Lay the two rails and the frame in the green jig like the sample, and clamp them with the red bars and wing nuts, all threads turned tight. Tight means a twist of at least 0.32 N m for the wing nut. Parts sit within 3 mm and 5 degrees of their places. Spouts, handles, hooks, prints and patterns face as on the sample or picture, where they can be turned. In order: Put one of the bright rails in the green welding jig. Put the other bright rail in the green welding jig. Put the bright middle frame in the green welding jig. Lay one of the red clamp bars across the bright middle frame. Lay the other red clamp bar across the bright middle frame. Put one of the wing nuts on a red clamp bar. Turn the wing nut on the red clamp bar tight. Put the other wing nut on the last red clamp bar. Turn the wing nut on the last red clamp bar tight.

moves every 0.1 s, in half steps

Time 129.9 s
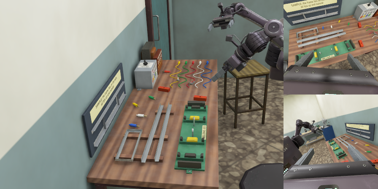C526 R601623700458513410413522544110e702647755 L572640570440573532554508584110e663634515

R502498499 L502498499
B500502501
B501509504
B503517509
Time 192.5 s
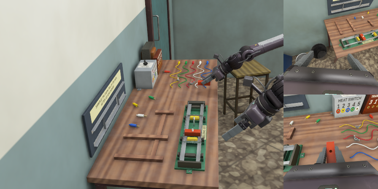C526 R573693672423559523528500596026e698625651 L559640462440573531553508584110e650634408

R474472413500498500500e478484501
R468478396500496500500e468488501
R467480388e459490501
R466484386499496503500e445490501
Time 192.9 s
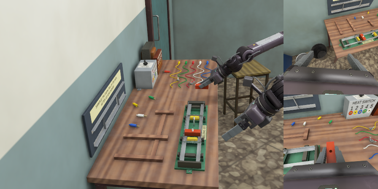C526 R566689652422559522527500596026e691622651 L559640462440573531553508584110e650634408

R465486384
R466488386500496500500
R466492386
R466494386500498500500
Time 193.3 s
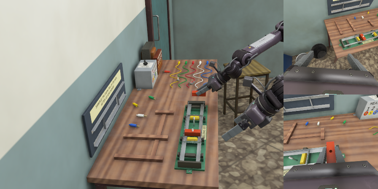C526 R557687624422559519524500597026e676620650 L559640462440573531553508584110e650634408

R467496383500496500500e405492475
R466496386e406494466
R468498390501498502500e405502460
R472504399e414510455
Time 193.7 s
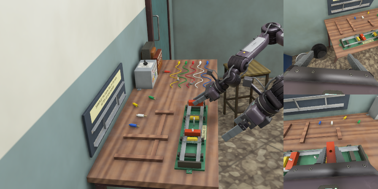C526 R550687601421559518522499598026e655619642 L559640462440573531553508584110e650634408

R477506414500496500500e426510459
R482508436
R489510457
R496514477
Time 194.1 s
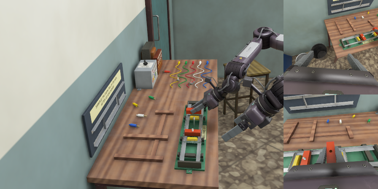C526 R545689586421559517521499598026e643622634 L559640462440573531553508584110e650634408

R501516493
R504514498
R504506498
hold
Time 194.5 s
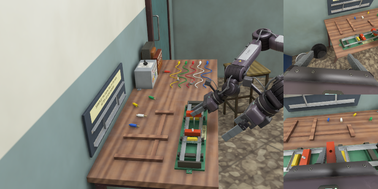C526 R545693585421559517521499598026e642624634 L559640462440573531553508584110e650634408

R503498501
hold
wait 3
R505496502
hold
